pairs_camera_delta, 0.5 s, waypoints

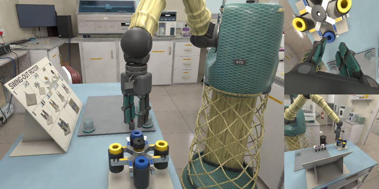R -19 73 673, -1 93 37, -86 -20 47, 37. Camera 475, 1 -93 -37

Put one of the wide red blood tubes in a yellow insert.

position x=-23 y=-71 z=+173 rotation rx=+0.2 ry=-16.1 rz=-6.6
